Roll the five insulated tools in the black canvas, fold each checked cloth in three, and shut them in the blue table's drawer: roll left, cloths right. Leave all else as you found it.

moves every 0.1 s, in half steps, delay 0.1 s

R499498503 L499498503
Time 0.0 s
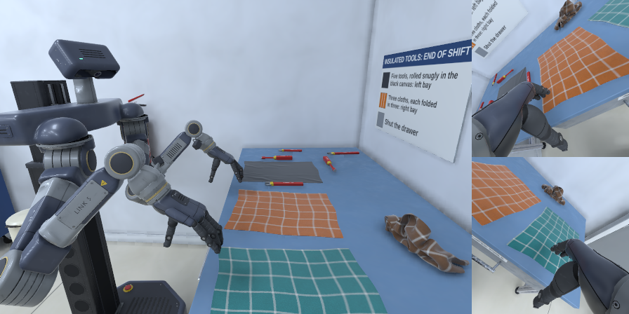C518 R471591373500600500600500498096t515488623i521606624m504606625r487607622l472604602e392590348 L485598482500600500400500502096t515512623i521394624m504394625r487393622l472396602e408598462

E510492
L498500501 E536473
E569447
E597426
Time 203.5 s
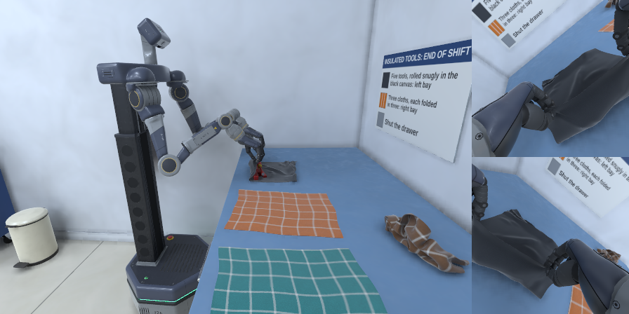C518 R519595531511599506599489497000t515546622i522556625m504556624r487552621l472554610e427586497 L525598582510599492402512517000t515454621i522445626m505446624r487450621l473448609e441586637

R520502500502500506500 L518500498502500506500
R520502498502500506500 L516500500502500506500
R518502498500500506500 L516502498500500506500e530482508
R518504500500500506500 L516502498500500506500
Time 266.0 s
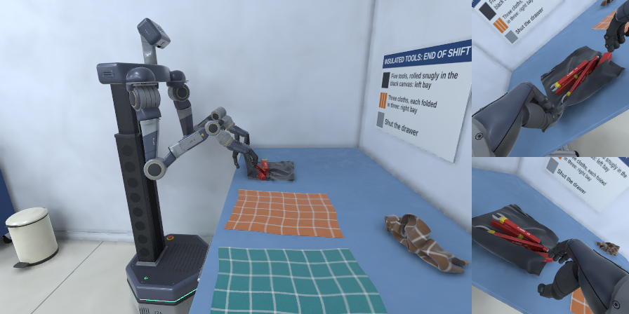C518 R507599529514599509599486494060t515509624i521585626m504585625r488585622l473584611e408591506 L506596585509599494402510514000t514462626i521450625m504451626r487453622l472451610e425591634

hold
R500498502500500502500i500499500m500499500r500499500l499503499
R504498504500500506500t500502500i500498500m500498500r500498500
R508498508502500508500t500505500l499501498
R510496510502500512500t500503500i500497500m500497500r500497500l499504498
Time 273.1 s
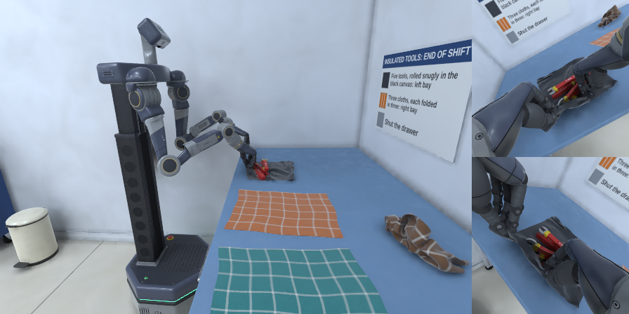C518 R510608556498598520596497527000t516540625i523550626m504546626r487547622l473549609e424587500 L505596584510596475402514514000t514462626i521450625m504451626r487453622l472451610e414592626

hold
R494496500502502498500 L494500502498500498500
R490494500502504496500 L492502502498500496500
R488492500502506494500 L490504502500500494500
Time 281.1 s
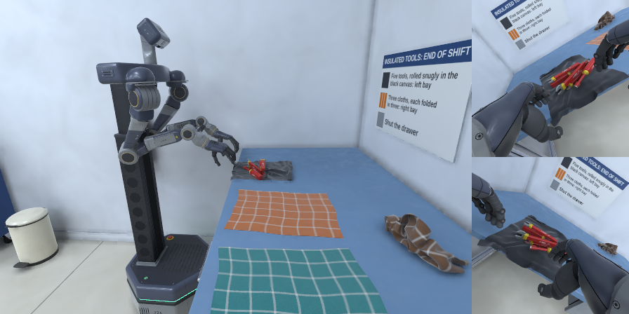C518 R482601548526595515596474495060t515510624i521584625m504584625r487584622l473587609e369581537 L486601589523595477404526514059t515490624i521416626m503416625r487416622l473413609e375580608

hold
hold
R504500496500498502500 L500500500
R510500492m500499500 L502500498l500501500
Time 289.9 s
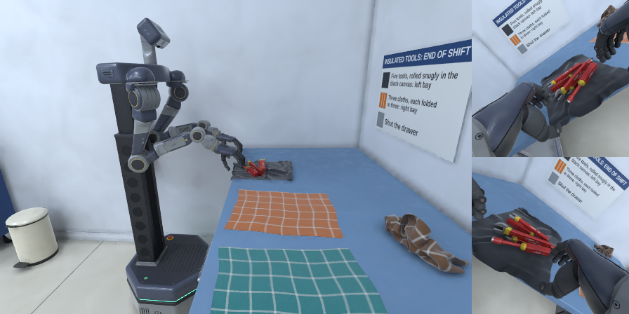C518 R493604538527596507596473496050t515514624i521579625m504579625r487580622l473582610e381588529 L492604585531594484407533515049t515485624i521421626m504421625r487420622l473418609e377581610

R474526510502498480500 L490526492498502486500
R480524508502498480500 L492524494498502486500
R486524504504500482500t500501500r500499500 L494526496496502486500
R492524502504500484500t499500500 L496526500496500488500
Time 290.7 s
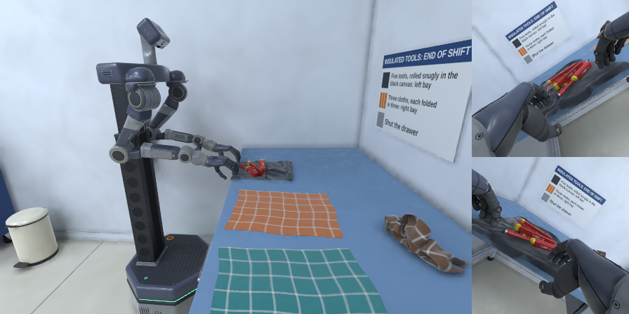C518 R487615540551585510586449496049t515515624i521579625m504579625r487579622l473582610e362578532 L490615583548585479415551514049t515485624i521421626m504421625r487421622l473418609e369577617

R502518500498500490500t500502500i500497500m500497500r500498500l499498500 L500516500500500490500i500501500r500502500l500502500
R500512500500500490500t501505500m500498500r500495500l499494500 L498510500500500490500t500495500i500503500m500502500
R498506500500500490500t500503500i500497500m500497500r500497500l500499500 L498504502498500488500t500497500i500504500m500504500r500503500l500504500
R496504500498500488500t500503500m500498500r500495500l500495500 L500502500498500488500t500496500i500502500m500502500r500505500l500506500
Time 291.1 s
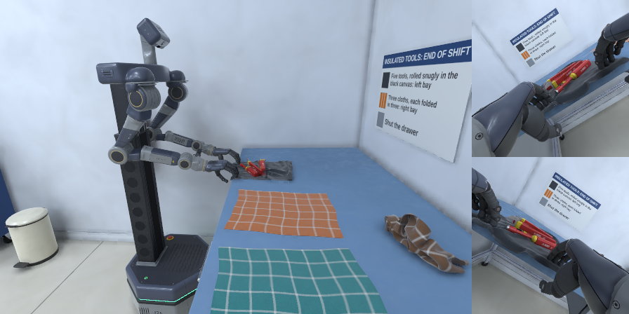C518 R488619540558581510582442497045t515517624i521577625m504578625r487577622l472579610e362579530 L490619583555581479420558514047t515483624i521422626m504421625r487422622l473420609e369577620

R496504500498500488500t501507499i500496500m500496500r500496500l500495500 L502500500498500488500t501491499i500505499m500503499r500506500l500506500
R498502500500500488500t501509498i500495499m500496499r500496500 L502500500500500488500t500501500i500501500m500501500r500505500
R498502500500500488500t500501500i500498500m500497500r500496500 L502500498500500488500t500496500i500504500m500503500r500504500l500504500
R498502500498500488500t499501501i500496500m500495500r500496500l500497500 L502500498498500488500t499500500r500502500l500502500
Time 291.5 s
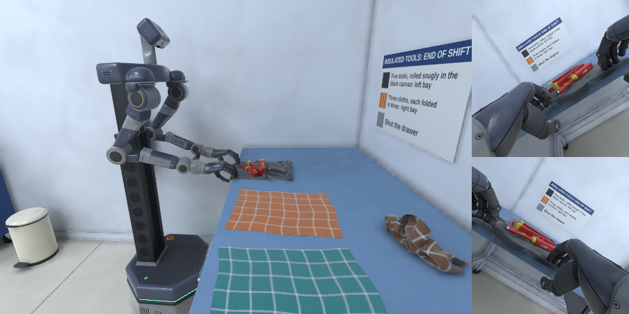C518 R488619540565575509576435497034t516525624i521573625m504575625r487573622l472573610e361578528 L491619583562575478425565513036t516477624i521427625m504425625r488428622l473426609e370577623

R496500500498500486500t499501501m500495500r500495500l500496500 L504498500498500488500t500497500i500505500m500505500r500503500l500503500
R496500502500500488500t500503500i500496500m500495500 L504500500500500488500t500497500i500504500m500505500
R498498502500500492500t500503500i500496500m500495500r500496500l500497500 L504500500500500490500i500504500m500505500r500502500l500502500
R498498500500500494500t500499500i500499500m500498500l500497500 L502498500500500494500t500500501i500501500m499500500r500504500l500504500
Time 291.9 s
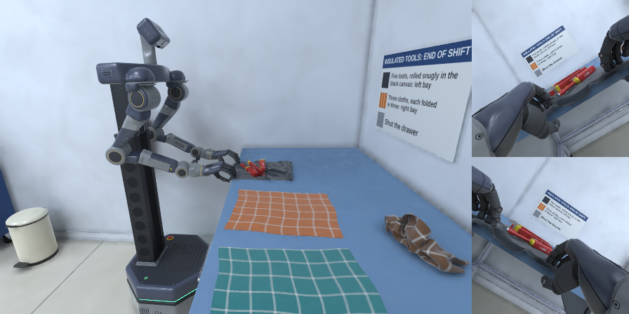C518 R488619540572569508569428498029t515526624i521569625m504570625r487568622l472570610e361578527 L492618583568569477432572513030t515475624i521431625m504430625r488432622l473430609e371578625

R498500500500500494500t500505499i500498500m500498499r500496499l500497500 L502498500500500496500t500494499i500504499m500501500r500505500l500505500
Rt500501500m500497499r500499499l500500499 Lt500498500i500502500m500501500r500503500l500503500
Rt500506499i500497500r500496500l500498500 Lt500492498i500505499m500504499r500503500l500503500
Rt501512497i500494498m500496499r500496500l500497500 Lt500499500i500499500m500501500r500501500l500501500
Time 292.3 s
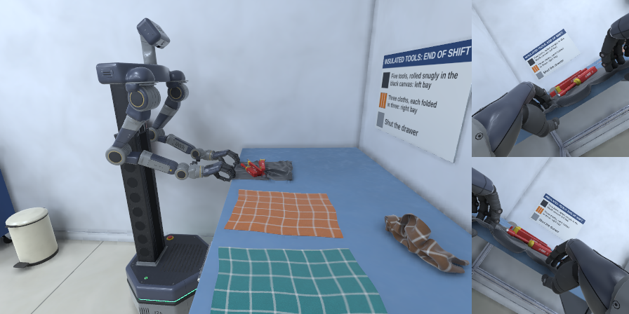C518 R488619540575566508566425498023t515529624i521566625m504568625r487566622l472566609e361579526 L493618583571567477434574513023t515471624i521435625m504432625r488436622l473434609e372579625

Rt500501500i500499500m500499500r500497500l500498500 Lt500503500i500498500r500496500l500496500
Rt500494502m500499501r500501499l500503500 Lt500504501r500495500
Rt499492502i500502501r500502499 Lt500503501
Lr500499500
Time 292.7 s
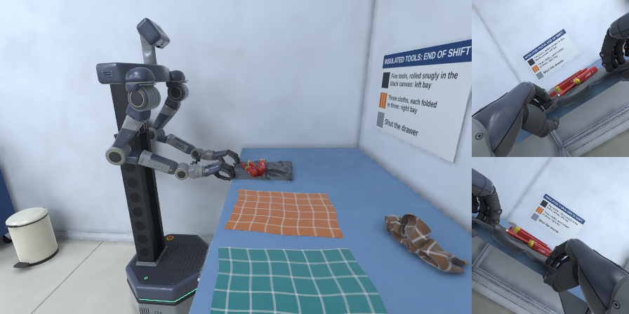C518 R488618540575566508566425498018t515532624i521565625m504566625r487564622l473565609e361579526 L493618583571567477434574513023t515472624i521434625m504433625r487433622l473432609e372579625

Rt500499500 L500500500r500501500
Rm500498499
Rm500497499
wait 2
Ri500499500r500499500l500499500 Lt500499500m500501500l499500500
R500500500500500500500m500498499r500497500l500497500 L500500498500500498500t500498500i500501500m500502500r500502500l499502500
R500500500500500498500t500505499i500497499r500494500l500494500 L502498498t500495499m500501500r500505500l500505500
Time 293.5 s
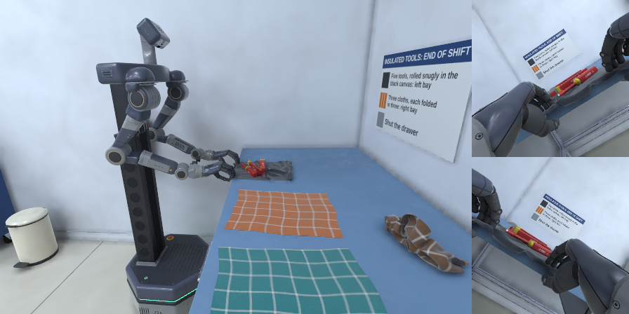C518 R488618540575566508566425498023t515528624i521565625m504567626r487565621l473567609e361579526 L493618583571567477434574513024t515473624i521434625m504433625r487433622l472431609e372579625

R500500500500500496500t500503500i500497500m500496500r500498500l500497500 Lt500497500i500502500m500503500r500503500l500503500
R500500498500500496500t500503500i500498500m500499500r500497500l500497500 Lt500497499i500501500m500501500r500504500l500504500
R500500500500500496500t501508498i500495499m500497499r500496500l500498500 L500498502500500498500t501492498i500504499m500502499
R500498500500500496500t500499500i500499500m500499500l500498500 L500498500t500501500i500499500m500501500
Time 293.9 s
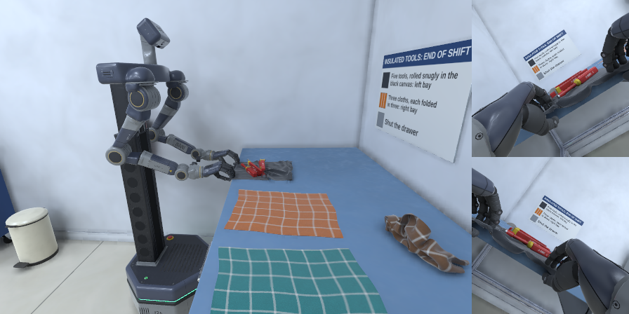C518 R488618540577563507564423498017t515532624i521563625m504565625r487562622l473562609e361579526 L493618583572566477435575513018t515468624i521436625m504435625r487438622l472436609e372579625

R498498500500500496500t500504499i500497499m500498500r500496500l500498500 L500496500498500498500t500497500i500501500m500502500r500502500l500502500
R498498500t501509497i499494498m500497499l500498500 Lt499502502i500501501m500502501l500501500
R500496500500500502500t502517494i499491497m500495498 L498496500500500502500t499498501i500503501m500505500r500502500l500502500
R500494500500500506500 L498494500i500504500m500505500
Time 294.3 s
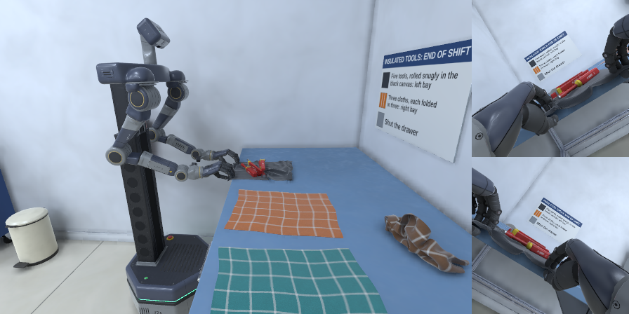C518 R488618540578562507562422499004t516541622i521558624m504561624r487559622l473560609e361579526 L493617583572565476436576512014t515466624i521437625m504438626r487440622l472438609e372579626

R498494500500500506500i500494498m500497499r501498500l500499500 L498494500500500504500t500496500i500506500m500505500r500503500l500503500
R500492500500500506500m500497499 L498494500t501494498i500503499m500501499r500505500l500504500
R500492500502500508500t501508497i500493498r500498500l500499500 L498494500502500504500t501487496i500507498m500503499r500505500l500505500
R498492500502500506500l500499500 L498494500t502481493i499509497m500505498r500504499l500504500
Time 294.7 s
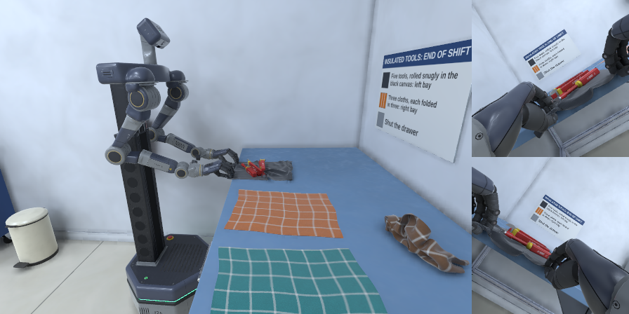C518 R488616540575566508566425498000t516544621i521558624m504558623r488557622l473559609e360578526 L493616583570567476434574512003t515461623i521443625m504443625r487444622l472442609e371578625

R498494500500500504500t500509497l500499500 L498496500500500502500i499508497
R500496500500500504500i499492498m500498500r500499500l500499500 L498496500
R500496500l500499500 L500496500500500502500t502487495i500510497r500501500l500501500
Rt501510496i499491497r500499500l500498500
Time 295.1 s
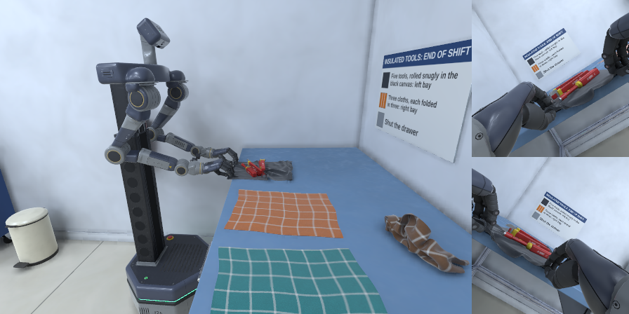C518 R488616540572568508569427498000t516544621i521558625m504556623r487555622l473558609e359578527 L492615583569568477432573513000t515455622i520443625m504446624r487447621l472445609e370578625

Ri500490497m500498500r500498500 Lt502487494m500503499
L498500500t502486494i499511496r500501500l500501500
Rl500499500 Lm500504499
Rt501511496m500498500l500499500 Lr500501500l500501500
Rr500499500
Ri499489496l500499500 Lr500501500l500501500
Rt501512495m500498499r500499500l500498500
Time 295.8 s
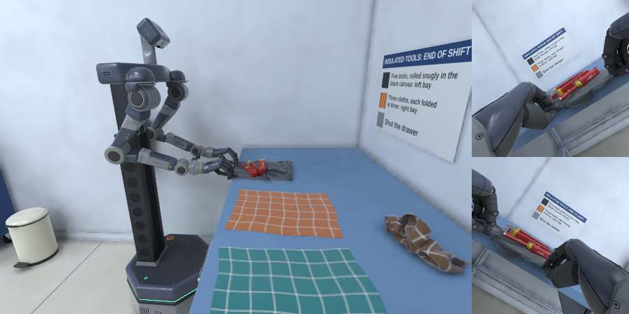C518 R488615540573568508569427498000t516545622i522558625m504554624r487552622l473555609e359578527 L492615583569569477432572513000t514455622i521443625m504447624r487449621l473447609e370578625

Ri499488496r500499500
R500498500500500502500 L500498500
R500496500500500504500 L502496500500500502500
R502492500500500506500r500499500 L504492500500500506500
R504490500500500508500 L506490500500500508500
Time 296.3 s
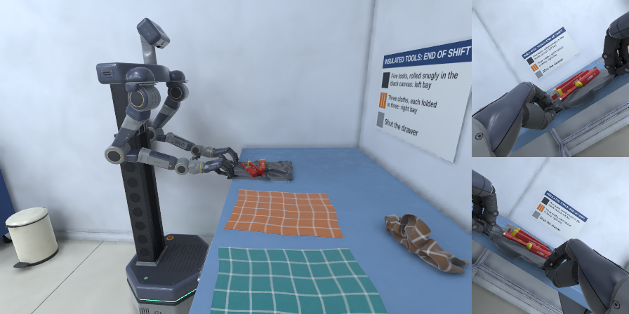C518 R488615540571570508570429498000t515545621i522557626m504554624r487552622l473553609e359578527 L493615583568570477431571513000t514455622i521443625m504447624r487450621l473448609e370578624

R508488498502500510500 L508486500502500510500
R508486498502500512500 L508486498502500512500
R508484500502500514500 L508484498500500514500
R508484500500500512500 L510484500500500512500
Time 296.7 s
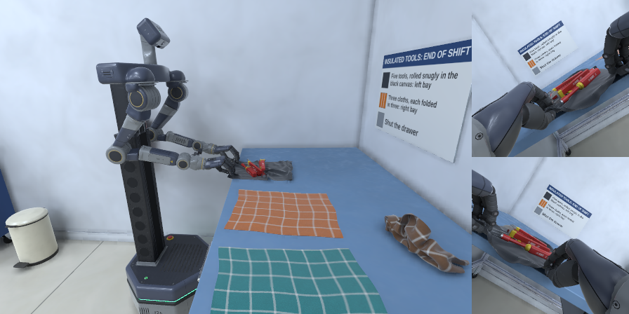C518 R489612540565575509576435497000t515546621i522557626m504554624r487551622l473553609e360578528 L494612583562575478425565513000t514455622i521443625m504447624r487450621l473448609e371578622

R506484500500500510500 L508486500502500510500
R506488498500500510500 L506488500502500510500
R504490498502500508500 L504490498500500508500
R502494500 L502494498500500504500
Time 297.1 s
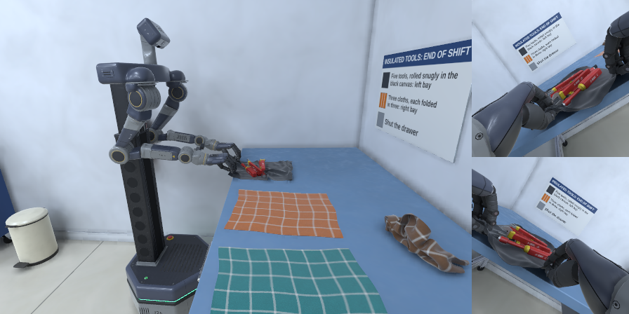C518 R491610540558581509581442497000t515546621i522557626m504554624r487551622l473553609e362579531 L496610583555581478420559514000t514455622i521443625m504447624r487450621l473448609e372579618

R500496500500500502500 L500496500
hold
hold
L500500500
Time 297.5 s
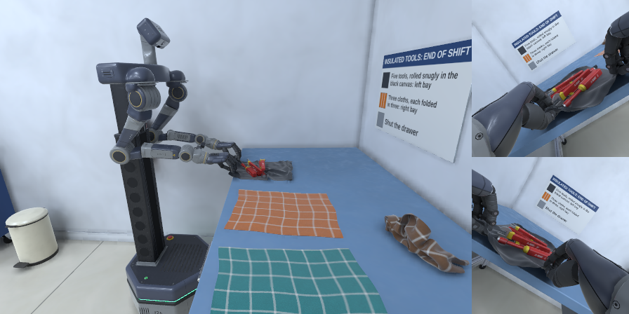C518 R491609540557581509582443497000t515546621i522557626m504554624r487551622l473553609e363579531 L496609583554581478419558514000t514455622i521443625m504447624r487450621l473448609e373579617

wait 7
R500498500500500502500 L500498500500500502500
R502494500500500504500 L502496500500500504500
R506490498500500506500 L506490500500500506500
R508486496502500508500 L508488500502500508500e512506478
